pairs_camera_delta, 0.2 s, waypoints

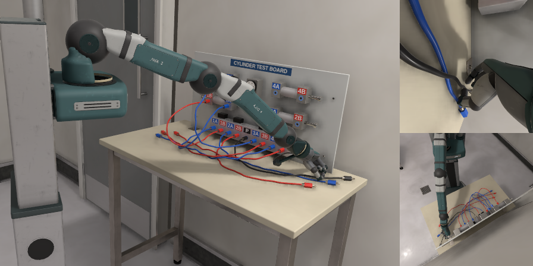R 447 164 1344, 55 83 -9, 50 -24 83, 7, tips 17 30 107, 18 61 108, 6 43 74. Base. Camera 1396, 5 -95 -31

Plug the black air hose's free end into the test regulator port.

position x=+0 y=-2 z=+0 rotation rx=+0.0 ry=+0.1 rz=+0.0 grip=-7 thumb thumb_x=+1 thumb_y=+5 thumb_z=+0 index index_x=+1 index_y=-7 index_z=+1 middle middle_x=+0 middle_y=+0 middle_z=+0 | base forward=+0 left=+0 turn_left=+0.0
